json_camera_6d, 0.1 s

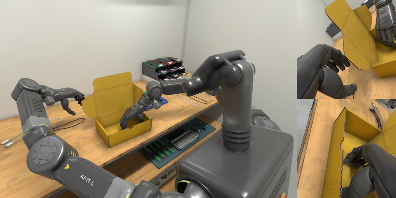R -75 147 882, -3 88 47, -96 11 -27, 54, tips 15 11 124, 21 80 125, 4 82 125, -13 83 122, -28 84 109. L -316 42 805, 21 69 69, -57 66 -49, 40, tips 15 -19 125, 21 -74 126, 4 -74 126, -13 -75 122, -27 -77 109. Base. Camera 1384, 3 -88 -47
{"right": {"position": [-0.075, 0.147, 0.882], "rotation": [0.289, 0.458, -0.841, -0.957, 0.114, -0.267], "gripper": 0.054, "thumb": [0.015, 0.011, 0.124], "index": [0.021, 0.080, 0.125], "middle": [0.004, 0.082, 0.125], "ring": [-0.013, 0.083, 0.122], "little": [-0.028, 0.084, 0.109]}, "left": {"position": [-0.316, 0.042, 0.805], "rotation": [0.796, 0.293, -0.529, -0.569, 0.660, -0.490], "gripper": 0.040, "thumb": [0.015, -0.019, 0.125], "index": [0.021, -0.074, 0.126], "middle": [0.004, -0.074, 0.126], "ring": [-0.013, -0.075, 0.122], "little": [-0.027, -0.077, 0.109]}, "base": [0.000, 0.000, 0.000]}

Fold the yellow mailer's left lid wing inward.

{"right": {"position": [-0.074, 0.158, 0.889], "rotation": [0.286, 0.458, -0.842, -0.958, 0.141, -0.249], "gripper": 0.060, "thumb": [0.015, 0.011, 0.125], "index": [0.021, 0.088, 0.125], "middle": [0.004, 0.085, 0.126], "ring": [-0.013, 0.083, 0.122], "little": [-0.028, 0.084, 0.109]}, "left": {"position": [-0.317, 0.042, 0.805], "rotation": [0.796, 0.293, -0.530, -0.569, 0.660, -0.490], "gripper": 0.040, "thumb": [0.014, -0.019, 0.124], "index": [0.021, -0.074, 0.126], "middle": [0.004, -0.074, 0.125], "ring": [-0.013, -0.075, 0.122], "little": [-0.027, -0.077, 0.109]}, "base": [0.000, 0.000, 0.000]}
